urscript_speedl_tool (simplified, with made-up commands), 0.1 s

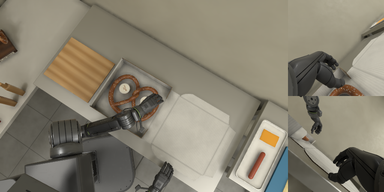R 110 1124 -136, 39 67 63, 35 -75 57, 28, tips 13 19 104, 18 59 105, 3 59 105, -10 60 102, -23 62 92. L 74 1056 176, 46 84 29, -66 54 -52, 37, tips 13 -13 105, 18 -65 106, 3 -61 105, -11 -62 102, -24 -62 92. Base. Camera 1153, 0 98 20, 100 0 0

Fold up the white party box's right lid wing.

right: speedl(in_tool([0.000, -0.002, -0.005, 0.00, 0.00, 0.00]), a=5)
right: rq_move(166)
right: set_thumb([0.000, 0.000, 0.000])
right: set_index([0.000, 0.000, 0.000])
right: set_middle([0.000, 0.000, 0.000])
right: set_ring([0.000, 0.000, 0.000])
right: set_little([0.000, 0.000, 0.000])
left: speedl(in_tool([0.121, 0.160, -0.090, -0.06, -0.20, -0.51]), a=5)
left: rq_move(177)
left: set_thumb([0.000, -0.009, 0.000])
left: set_index([0.000, 0.000, 0.000])
left: set_middle([0.000, 0.027, 0.001])
left: set_ring([0.000, 0.010, 0.000])
left: set_little([0.000, 0.000, 0.000])
set_base([0.000, 0.000, 0.00])
